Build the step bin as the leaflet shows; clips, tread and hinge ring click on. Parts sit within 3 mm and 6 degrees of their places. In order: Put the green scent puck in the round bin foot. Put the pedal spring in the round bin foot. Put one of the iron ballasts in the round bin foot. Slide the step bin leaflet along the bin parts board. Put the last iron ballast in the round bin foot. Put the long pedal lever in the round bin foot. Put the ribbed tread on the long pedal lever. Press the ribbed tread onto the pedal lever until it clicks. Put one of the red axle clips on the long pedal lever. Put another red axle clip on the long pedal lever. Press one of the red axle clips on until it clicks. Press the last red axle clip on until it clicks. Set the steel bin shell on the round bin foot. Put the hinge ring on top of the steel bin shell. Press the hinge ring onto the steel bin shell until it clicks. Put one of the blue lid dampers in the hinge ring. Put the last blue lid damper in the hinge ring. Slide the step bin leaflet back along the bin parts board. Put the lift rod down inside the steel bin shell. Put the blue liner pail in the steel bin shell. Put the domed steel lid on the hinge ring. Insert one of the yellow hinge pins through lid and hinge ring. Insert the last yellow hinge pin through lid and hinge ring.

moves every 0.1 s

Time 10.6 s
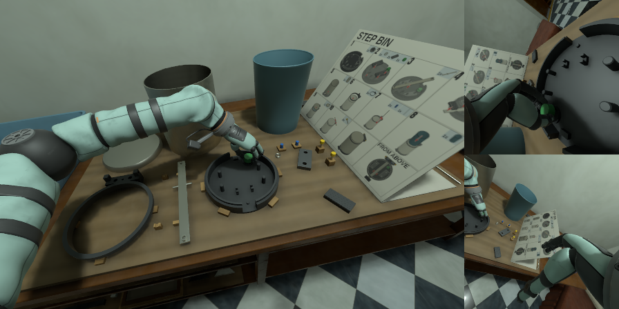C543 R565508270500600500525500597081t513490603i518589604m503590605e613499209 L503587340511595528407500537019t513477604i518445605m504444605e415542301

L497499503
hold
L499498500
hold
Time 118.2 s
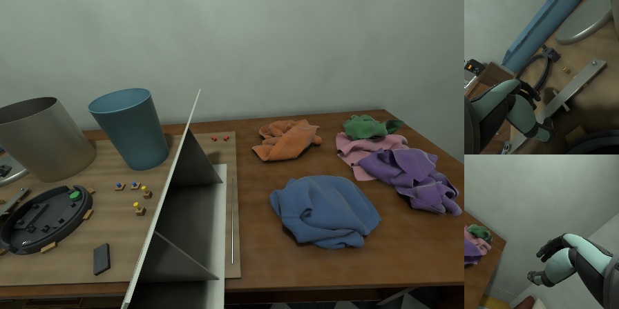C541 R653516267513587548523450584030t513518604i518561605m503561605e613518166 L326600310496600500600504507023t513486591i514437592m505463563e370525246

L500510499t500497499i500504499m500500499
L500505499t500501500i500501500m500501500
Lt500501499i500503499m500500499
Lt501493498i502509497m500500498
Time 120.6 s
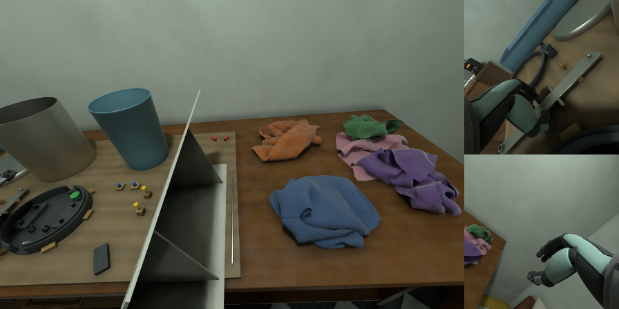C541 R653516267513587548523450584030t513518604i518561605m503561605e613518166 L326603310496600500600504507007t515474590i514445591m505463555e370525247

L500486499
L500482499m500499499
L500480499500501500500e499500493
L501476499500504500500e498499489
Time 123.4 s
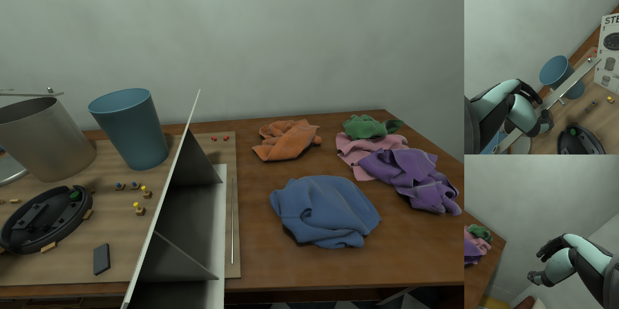C541 R653516267513587548523450584030t513518604i518561605m503561605e613518166 L394520318499600503499503400007t515474590i515445592m505462552e370522241

L519488493499509499500
L509493496500505499500
hold
L500499499
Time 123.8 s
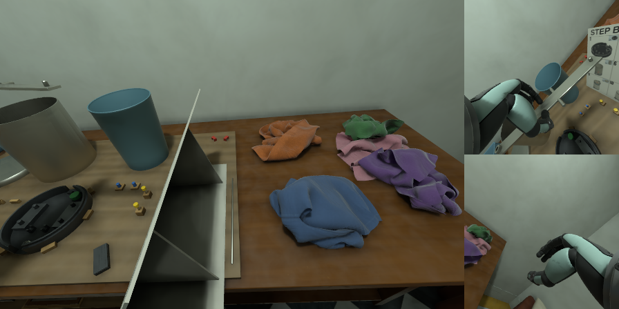C541 R653516267513587548523450584030t513518604i518561605m503561605e613518166 L399517316500600503490503401007t515474590i515445592m505462552e371522243

hold
hold
hold
B500503501
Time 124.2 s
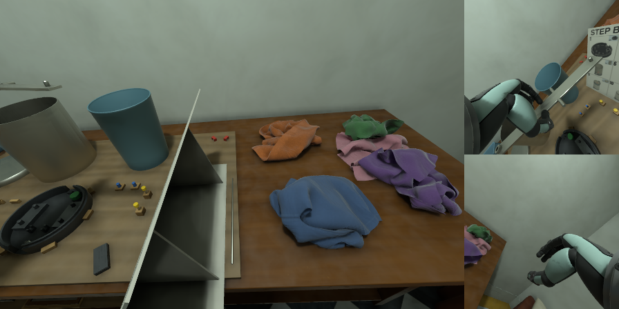C541 R653516267513587548523450584030t513518604i518561605m503561605e612518166 L400517316500600503490503401007t515474590i515445592m505462552e371522243

B498511506
B497522512
B495533517
B493543522
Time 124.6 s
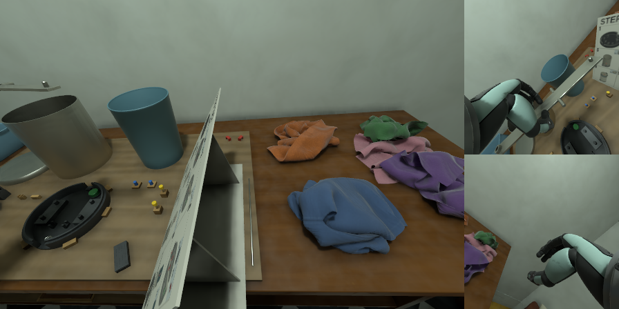C541 R652516267513587548523450584030t513518604i518561605m503561605e613517165 L399517316500600503490503401007t515474590i515445592m505462552e372522243

B492552527
B491557531
B490561532
B490562533
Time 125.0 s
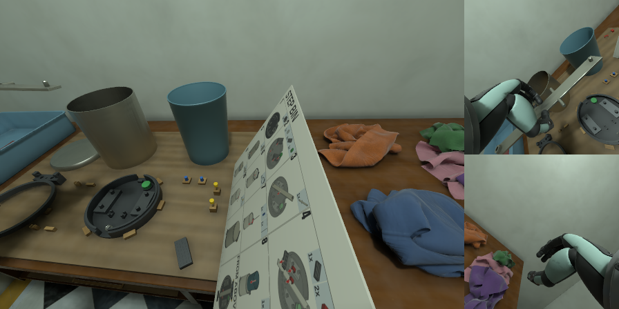C541 R653516267513587548523450584030t513518604i518561605m503561605e616517164 L399517316500600503490503401007t515474590i515445592m505462552e375522243

B490561533
B490559531
B491553528
B493546525
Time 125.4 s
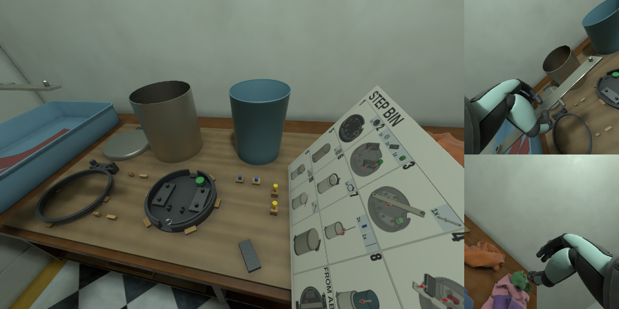C541 R653515267514587548523450584030t513518604i518561605m503561605e616518164 L400517316501600503490503401007t515474590i515445592m505462552e375522243

B494537520
B496527514
B498515508
hold
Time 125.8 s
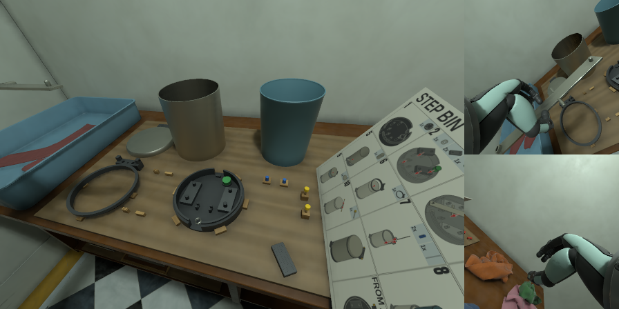C541 R653515267514587548523450584030t513518604i518561605m503561605e614518166 L400517316501600503490503401007t515474590i515445592m505462552e373522243

hold
hold
hold
hold
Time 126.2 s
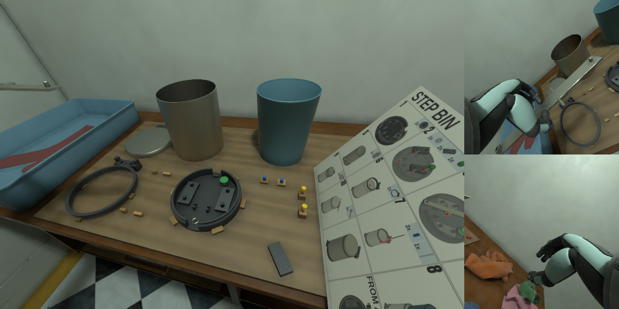C541 R653516267513587548523450584030t513518604i518561605m503561605e612518166 L399517316500600503490503401007t515474590i515445592m505462552e370522243

hold
hold
hold
L508515498500507500500
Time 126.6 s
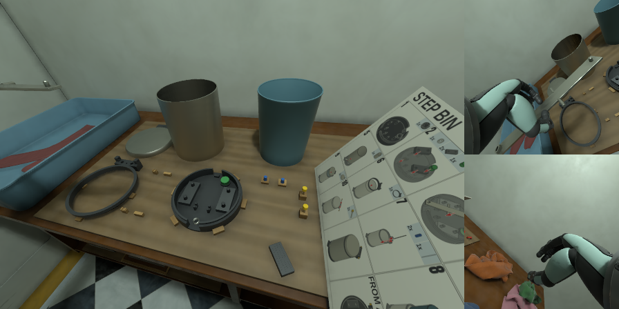C541 R653516267513587548523450584030t513518604i518561605m503561605e612518166 L400518316500600503489503401007t515474590i515445592m505462552e371522243

L514534497500513500500
L516543497500516500500
L518546497500518500500
L519547497500519500500e496511489
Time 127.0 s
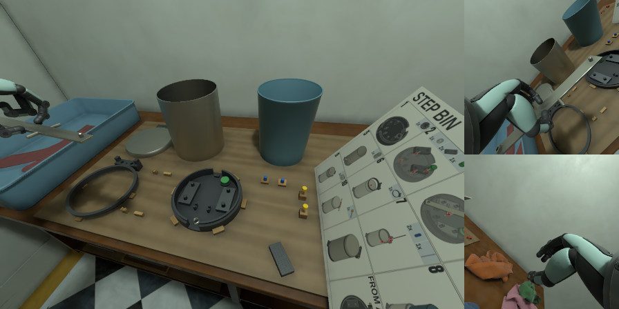C541 R653516267513587548523450584030t513518604i518561605m503561605e613518166 L408538316500600503464503407008t515474590i515445592m505462552e369525234

L521546497500519499500e497511495
L524541498500519499500e498507501
L527536498500519500500e499504508
L531530499500519500500
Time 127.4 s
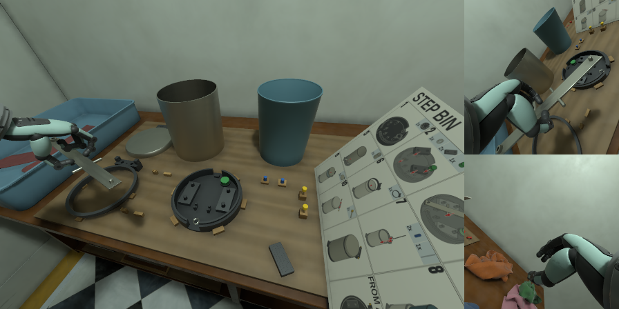C541 R653516267513587548523450584030t513518604i518561605m503561605e613518166 L417555315501600502442503419008t515474590i515445592m505462552e368528234

L535525500500519500500
L540520501500519500500
L543515501500519500500
L546510502500519499500
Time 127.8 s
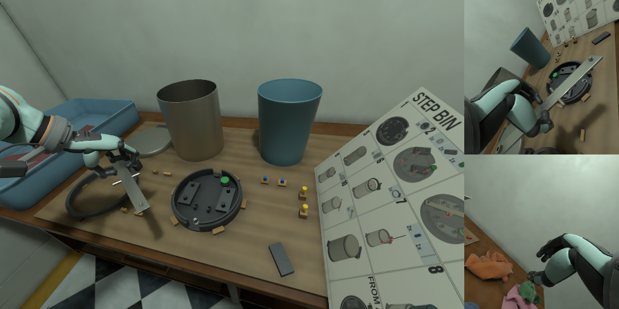C541 R653516267513587548523450584030t513518604i518561605m503561605e613518166 L437565316502600502419502441008t515474590i515445591m505462552e369527245

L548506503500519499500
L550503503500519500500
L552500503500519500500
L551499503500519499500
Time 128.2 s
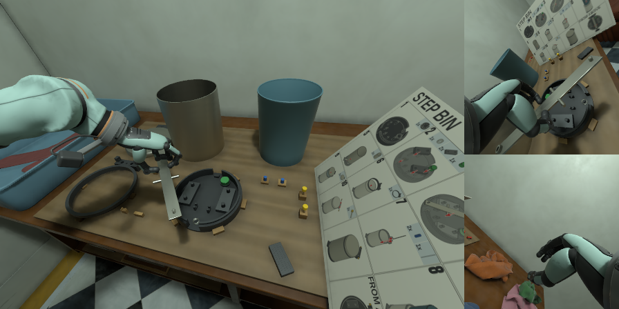C541 R653516267513587548523450584030t513518604i518561605m503561605e612518166 L456567317502600501407502463008t515474590i515445591m505462552e377524264

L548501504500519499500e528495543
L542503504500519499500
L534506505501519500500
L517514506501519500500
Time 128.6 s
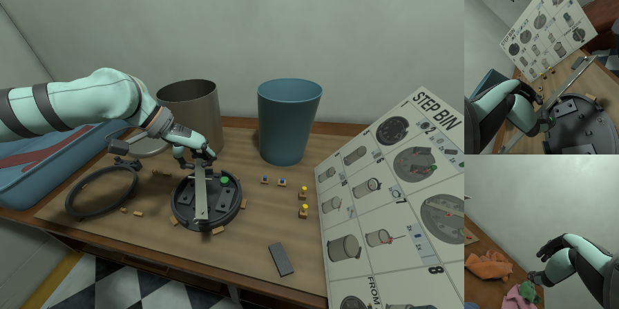C541 R653516267513587548523450584030t513518604i518561605m503561605e612518166 L476570320502600500400502495001t514470589i516452588m505462552e389523281

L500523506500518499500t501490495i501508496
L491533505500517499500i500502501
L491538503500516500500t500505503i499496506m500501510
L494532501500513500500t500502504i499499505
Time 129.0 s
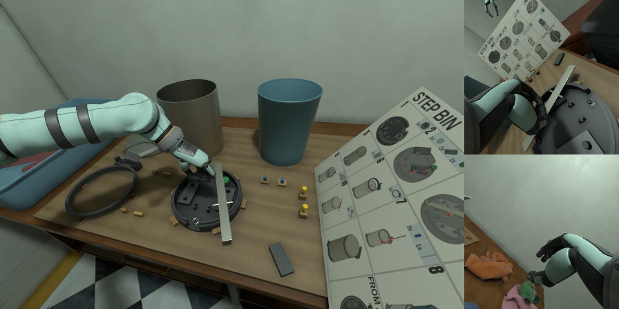C541 R653516267513587548523450584030t513518604i518561605m503561605e612518166 L474583322502600499402502519000t515466587i516454588m505463554e392530287

L498515500t500500503i500501503
Lt500497501i500504500
Lt500496501i501505500
L500499499500499500500t500506500i499494500
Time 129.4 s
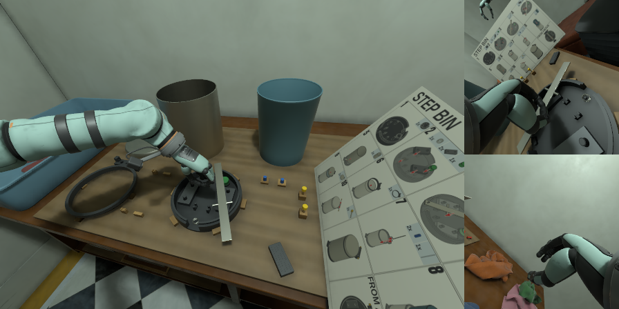C541 R653516267513587548523450584030t513518604i518561605m503561605e612518166 L473587322502600499403503524000t515466590i516456592m505464562e392533288

L503501499500497500500t499512500i498488500
L505502499500495499500t499517499i498483499
L506502498500494499500
L505502498500493500500t499507500
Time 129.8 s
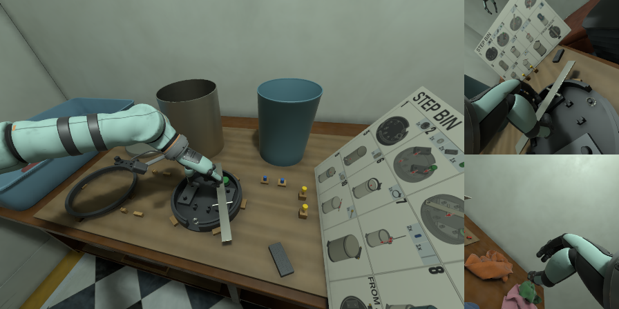C541 R653516267513587548523450584030t513518604i518561605m503561605e612518166 L476589322503600499401503516017t514482590i514440591m505463562e393533288

L505501498501494500500
L506501499501494500500
L506502499500494499500
L506502498500494499500
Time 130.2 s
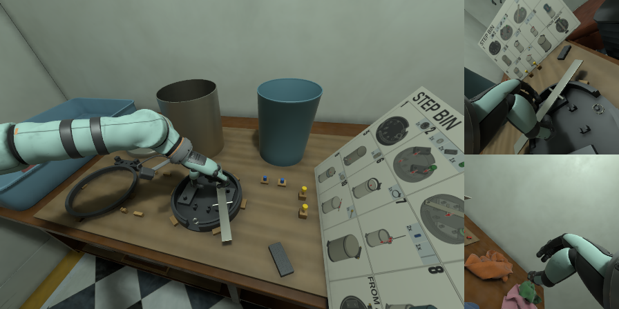C541 R653516267513587548523450584030t513518604i518561605m503561605e612518166 L478590322503600499400503508019t513483590i514438591m505463562e393533289

L506502498500494500500
L505502498500494500500
L505502498500494500500
L506501499501494499500
